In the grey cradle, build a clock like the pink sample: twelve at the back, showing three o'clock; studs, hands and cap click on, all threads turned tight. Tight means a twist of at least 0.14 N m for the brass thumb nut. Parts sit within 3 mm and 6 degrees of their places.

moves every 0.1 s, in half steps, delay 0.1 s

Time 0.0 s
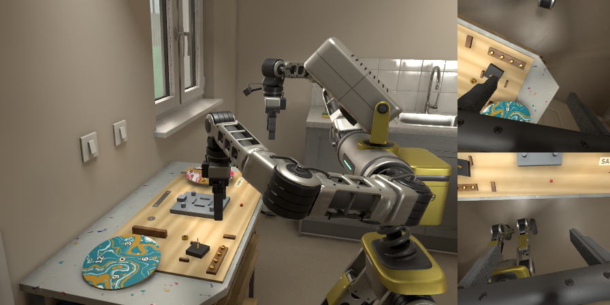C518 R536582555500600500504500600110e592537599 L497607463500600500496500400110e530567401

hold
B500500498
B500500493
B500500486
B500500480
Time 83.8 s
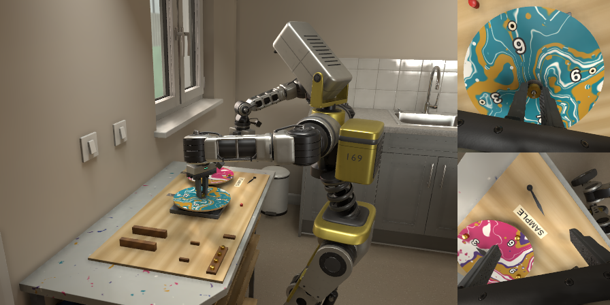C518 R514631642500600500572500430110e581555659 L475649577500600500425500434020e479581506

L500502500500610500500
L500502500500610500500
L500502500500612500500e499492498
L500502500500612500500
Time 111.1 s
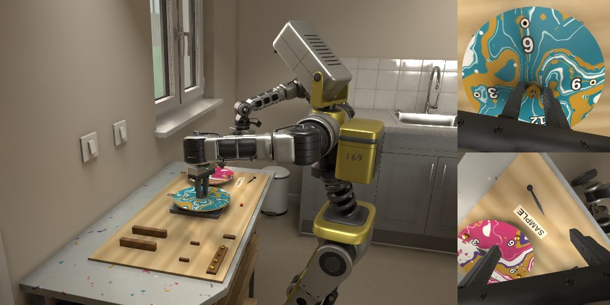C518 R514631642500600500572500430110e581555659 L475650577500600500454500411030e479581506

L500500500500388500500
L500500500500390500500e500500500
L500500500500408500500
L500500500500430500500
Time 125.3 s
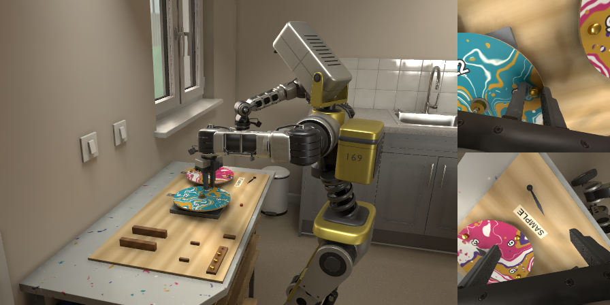C518 R514631642500600500572500430110e581555659 L481651599500600500570500572024e488581529

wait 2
L501478491
L504460478
L507466448500496500500
L510484417500492500500
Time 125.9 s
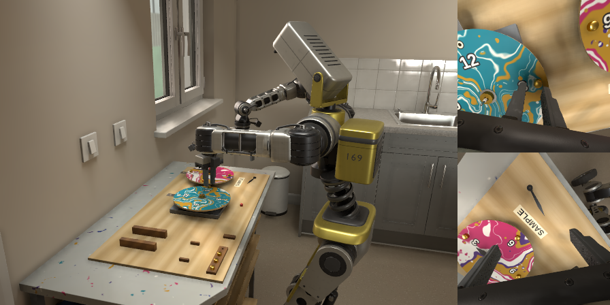C518 R514631642500600500572500431110e581555659 L481645596499600500569500572024e486579526

L512496400500492500500e465482406
L514504395499492498500
L517506397499492498500
L514506395500492500500
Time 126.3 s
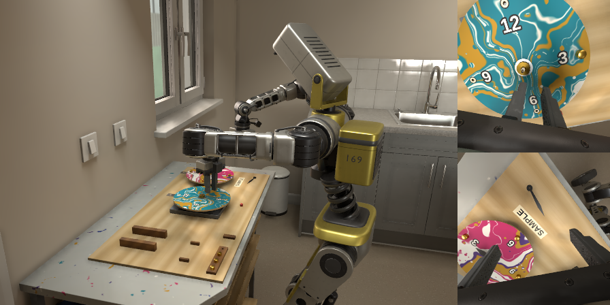C518 R514631642500600500572500430110e581556659 L484645574499600501565500576024e479576506

L514508395498494499500
L515508397498494499500
L515508397499492498500e511492398
L514508395499492498500
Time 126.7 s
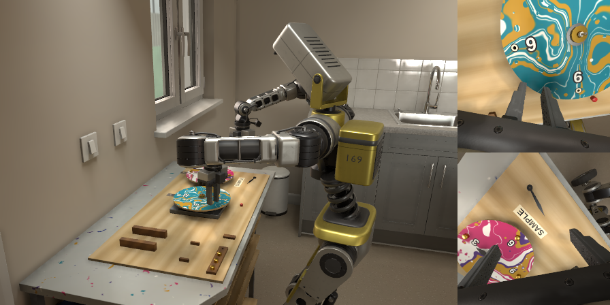C518 R514631642500600500572500431110e581556659 L487646551499600501561500579024e478575484

L512506396498494501500
L515508397498494501500
L515506397500492500500
L515506397499492498500
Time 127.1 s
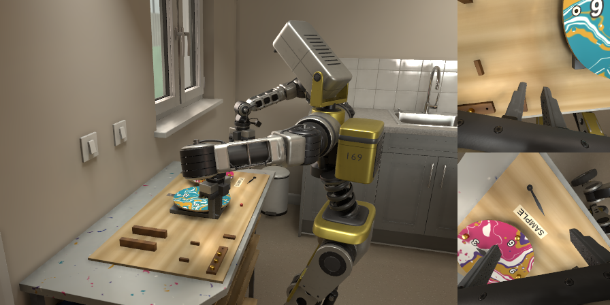C518 R514631642500600500572500430110e581555659 L490648528499600501556500583024e484575461

L513506398499492498500
L513508398498494501500
L514508402498494501500
L512506410499494498500
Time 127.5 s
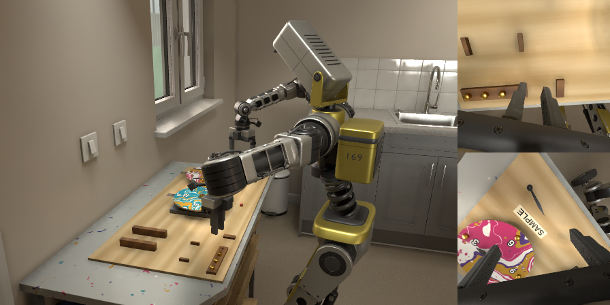C518 R514631642500600500572500431110e581555659 L494649506499600501552500586024e499575439

L509504428499494498500
L506502450498496501500
L503502476
hold
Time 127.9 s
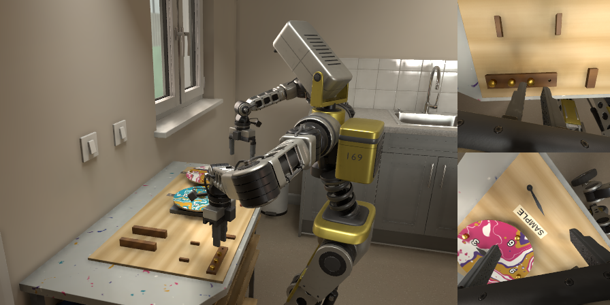C518 R514631642500600500572500430110e581555659 L495650492500600500548500587024e516574426

L500500500
hold
L500502500
L499516498
L499530498
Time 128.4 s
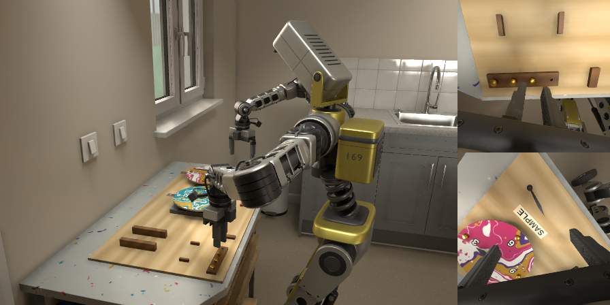C518 R514631642500600500572500430110e581555659 L496650492500600500549500587024e517574426

L498534501
L498530501
L499522498
L500516500
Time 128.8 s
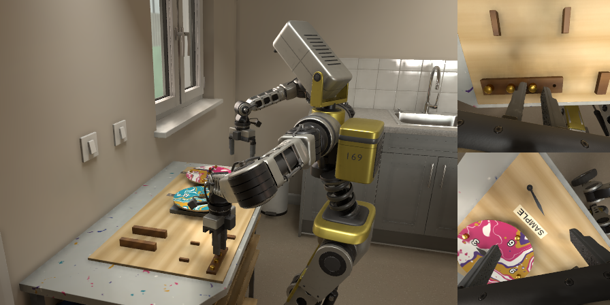C518 R514631642500600500572500431110e581555659 L495657492500600500549500587024e514575427

hold
L500502500
hold
L500500500500500500476
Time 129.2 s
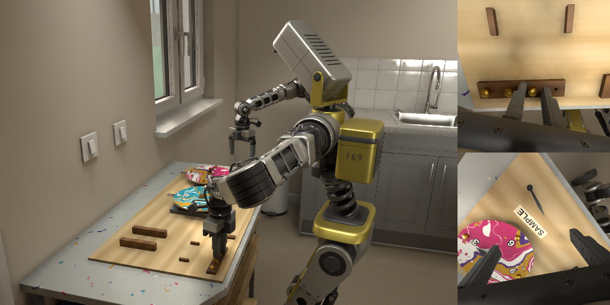C518 R514631642500600500572500431110e581555659 L495659491500600500549500587024e513575428

hold
hold
hold
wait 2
L500492500
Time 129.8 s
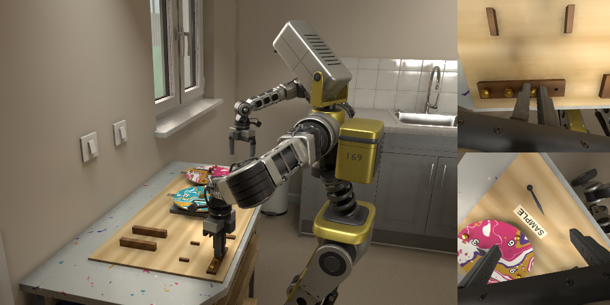C518 R514631642500600500572500431110e581555659 L495659491500600500549500587012e513575428

L499484502
L494480514
L485480534
L471482561
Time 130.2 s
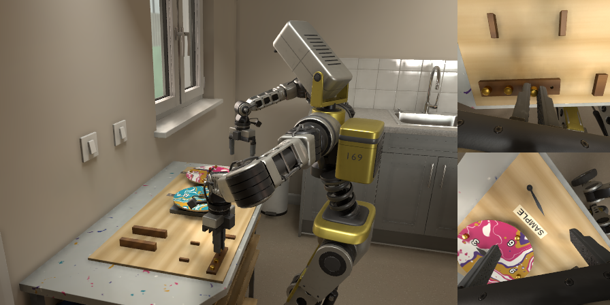C518 R514631642500600500572500431110e581555659 L494655494500600500549500587012e513575428

L460482581e415498565
L457484592
L454484596
L454484597
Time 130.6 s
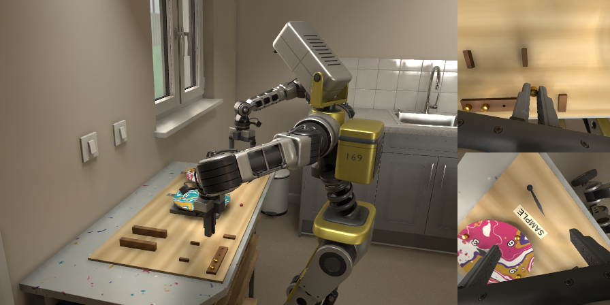C518 R514631642500600500572500430110e581555659 L486652512500600500549500587012e497575441

L454482597
L454484597
L454484596
L456484595e468494593
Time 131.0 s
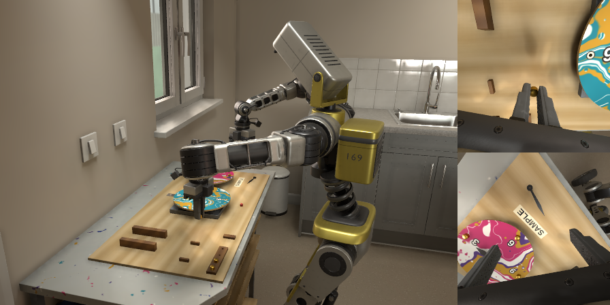C518 R514631642500600500572500431110e581555659 L476648533500600500549500587012e484575462

L454484597e475490595
L454484597
L454484596
L454484596
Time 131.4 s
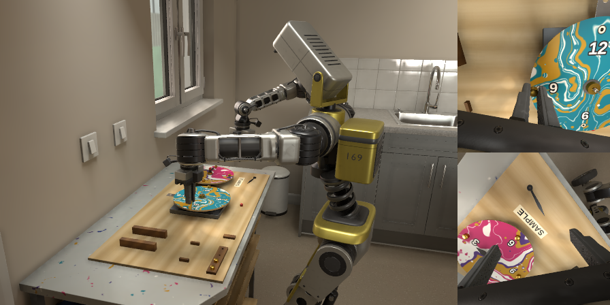C518 R514631642500600500572500430110e581555659 L466644555500600500549500587012e478573483

L454484596
L455488593
L459496586
L470510559
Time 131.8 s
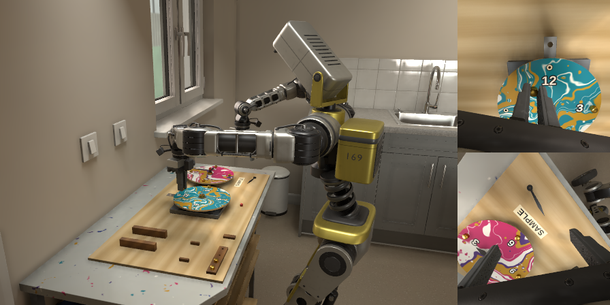C518 R514631642500600500572500430110e581555659 L456641576501600500549500587012e479575506

L483524532
L491520511
L496508501
hold
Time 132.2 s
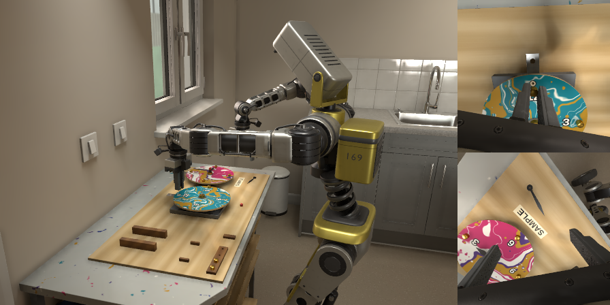C518 R514631642500600500572500431110e581555659 L453645583500600500549500587012e482578518

hold
L498512499
L498526499e503504503
L500524500e503502503
L500512500e501506502
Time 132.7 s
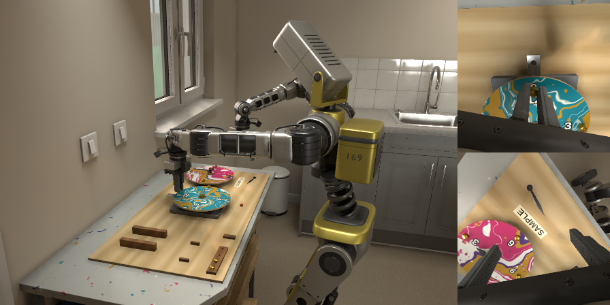C518 R514631642500600500572500431110e581555659 L452648582500600500549500587012e482579518

L500510500
L499508498
L500504500
L500502500
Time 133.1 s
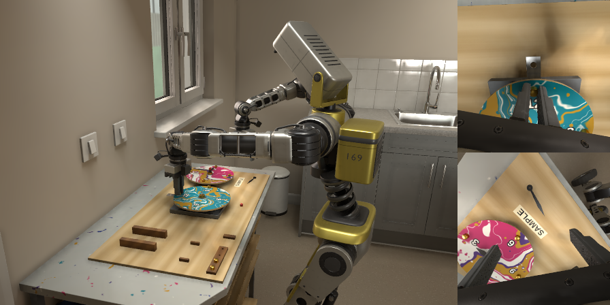C518 R514631642500600500572500431110e581555659 L452650582500600500549500587012e483580518

hold
hold
L500502500500500500512
hold
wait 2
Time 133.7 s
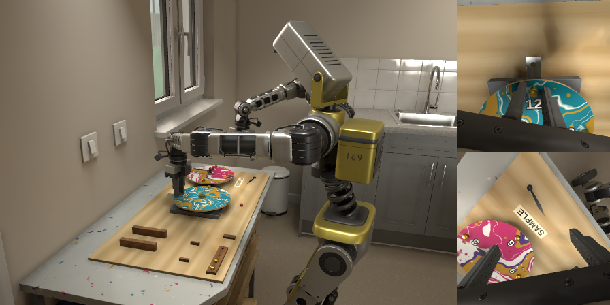C518 R514631642500600500572500430110e581555659 L452650582500600500549500587024e483580518

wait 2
L502478493
L508460479
L518466451
L531482424
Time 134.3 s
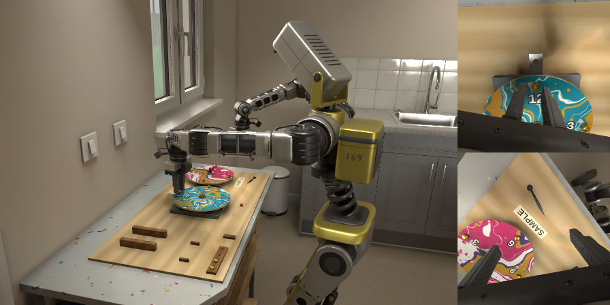C518 R514631642500600500572500430110e581555659 L453646580500600500549500587024e481578515

L537496409e482480393
L540504404
L540506404
L540506404
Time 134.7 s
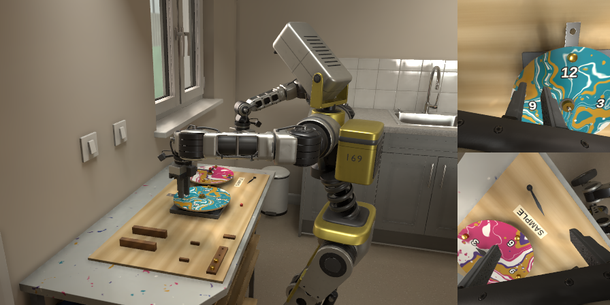C518 R514631642500600500572500430110e581556659 L461644562499600500549500587024e477574493

L540508404
L540508404
L540508404e526494408
L538508405
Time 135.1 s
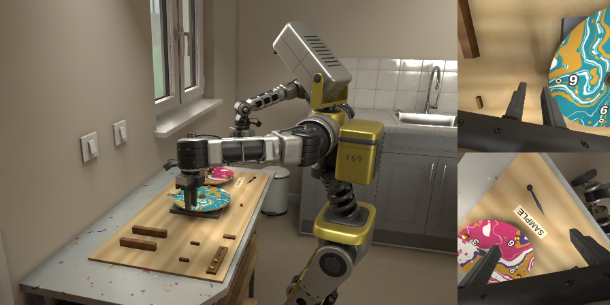C518 R514631642500600500572500431110e581555659 L469646541499600501549500587024e480574471

L538506405
L540508404
L540506404
L538506405
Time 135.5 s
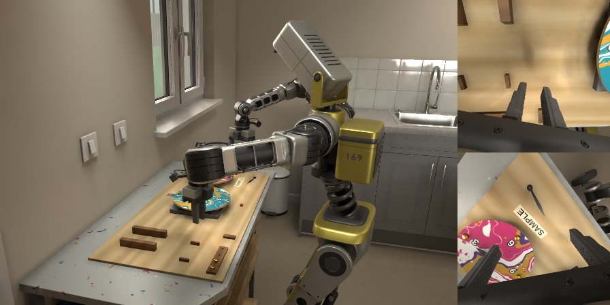C518 R514631642500600500572500430110e581555659 L478647519499600501549500587024e490574450

L538508405
L539508407
L537506409
L535506416
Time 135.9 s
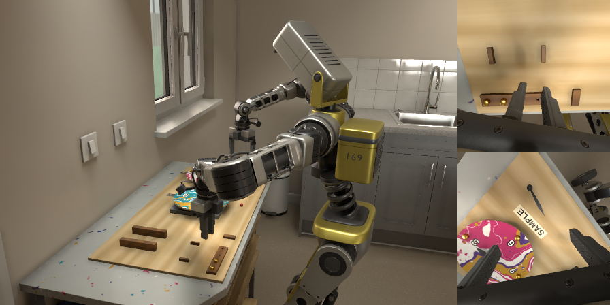C518 R514631642500600500572500430110e581555659 L487649498499600501549500587024e507575432

L528506435
L518504455
L508502477
hold
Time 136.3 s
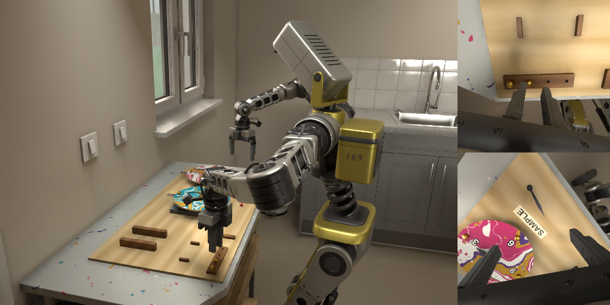C518 R514631642500600500572500430110e581555659 L493650484500600500549500587024e525574422

hold
hold
L499514498
L499530498
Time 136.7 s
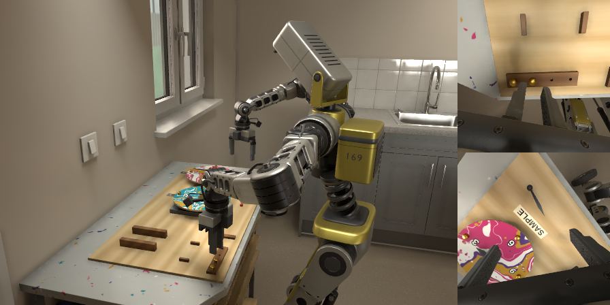C518 R514631642500600500572500430110e581555659 L493650483500600500549500587024e526574422

L499536498
L500532500
L500524500
L498514501
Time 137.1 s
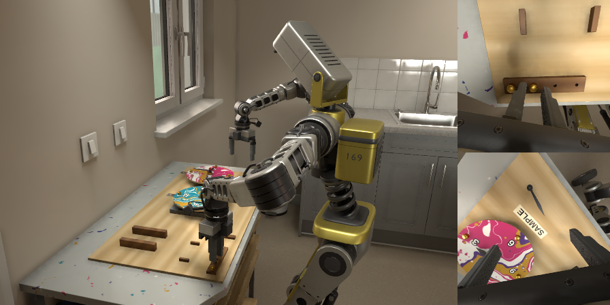C518 R514631642500600500572500431110e581555659 L493657483500600500549500587024e523574423

L500506500
hold
hold
L500500500500500500476
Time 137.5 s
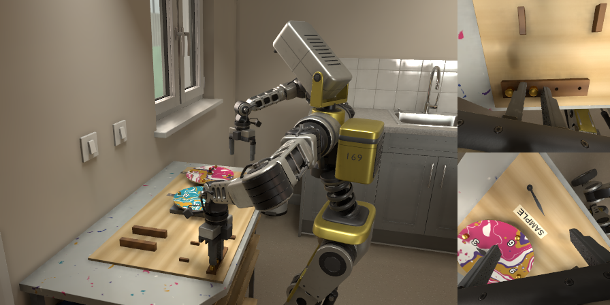C518 R514631642500600500572500431110e581555659 L493659483500600500549500587024e522574423

hold
hold
hold
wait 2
L500492500
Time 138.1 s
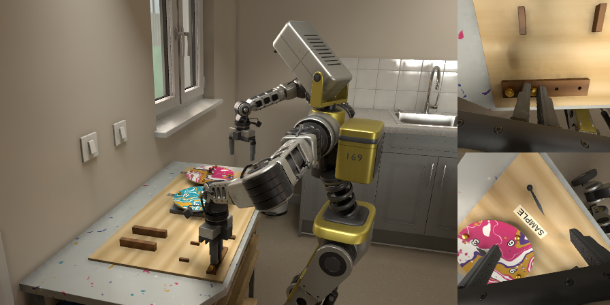C518 R514631642500600500572500431110e581555659 L493659483500600500549500587011e522574423

L501486504
L501482516
L500482535
L503484564
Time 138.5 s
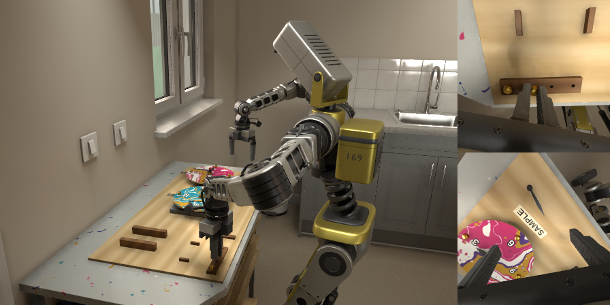C518 R514631642500600500572500430110e581555659 L493656485500600500548500587011e522574423

L505486586
L505486599e399502568
L505488605
L505488605
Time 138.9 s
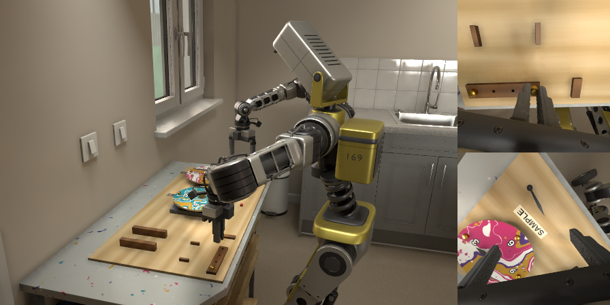C518 R514631642500600500572500430110e581555659 L494652504500600500549501587011e505575434

L507488606
L507488606
L507488605e443498607
L505488605e454494610
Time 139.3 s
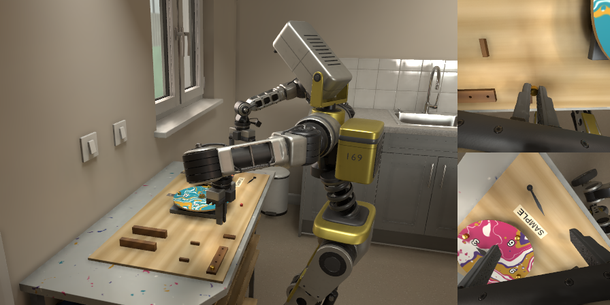C518 R514631642500600500572500431110e581555659 L496650528500600500549501587011e486575456

L505486607e465496611
L505488605e476496608
L505488605e486500605
L506488601
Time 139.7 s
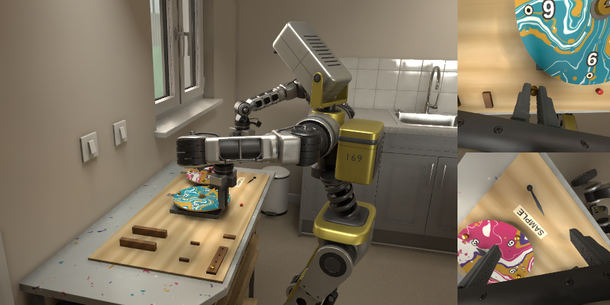C518 R514631642500600500572500431110e581555659 L496647551500600500548500587011e478575481

L506490594
L504490574
L504494549
L501498523
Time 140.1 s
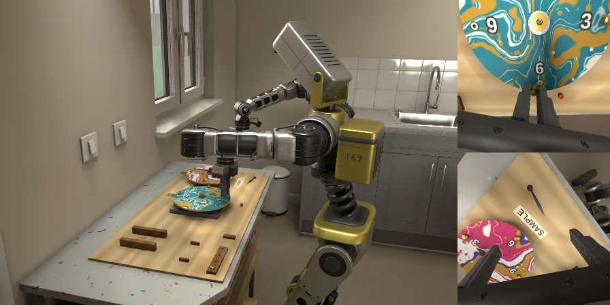C518 R514631642500600500572500430110e581555659 L498645570500600500548500587011e478575501

L500500506
hold
L500500500
L500502500
L500514500
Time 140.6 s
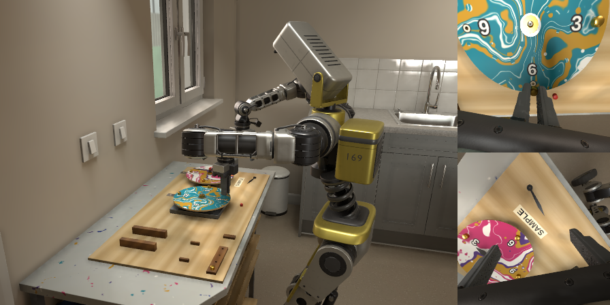C518 R514631642500600500572500431110e581555659 L498645572500600500549500587011e478575504

L499524498
L499522498
L500514500
L500510500
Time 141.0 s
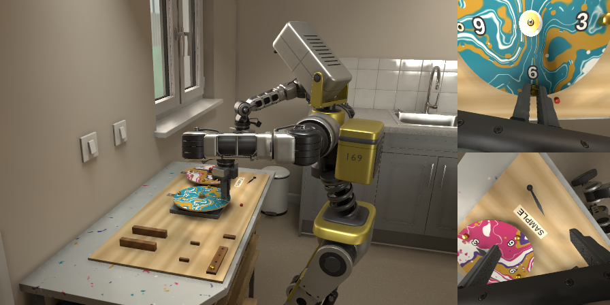C518 R514631642500600500572500431110e581555659 L498649571500600500549500587011e478577504

L500508500
hold
hold
hold
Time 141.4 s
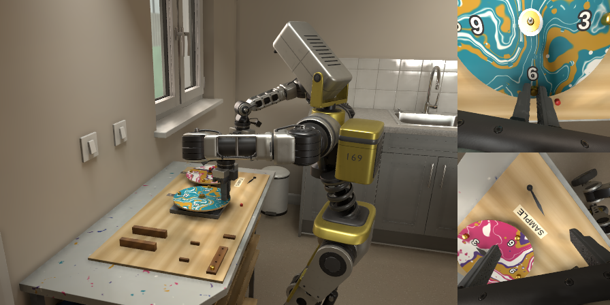C518 R514631642500600500572500430110e581555659 L498650571500600500549500587011e478578504

L500502500500500500512
hold
hold
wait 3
L500478492
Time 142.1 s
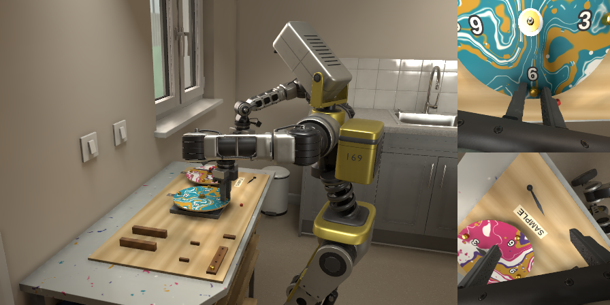C518 R514631642500600500572500430110e581555659 L498650571500600500549500587023e478578504

L497460478
L496466447500496500500e492470446
L493484416500492500500
L493498400500490500500
